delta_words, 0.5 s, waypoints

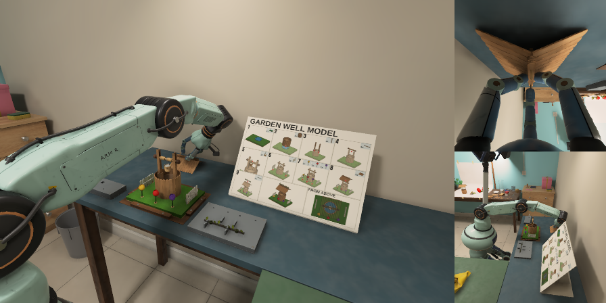R -161 402 933, -58 78 24, -69 -32 -66, 19, tips 0 -12 146, 14 8 147, -21 12 147. Base. Camera 454, 2 37 93, 100 -4 0

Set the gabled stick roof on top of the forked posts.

R up 14 near 2 close 17t500503500i493496497m500500500 B500500500
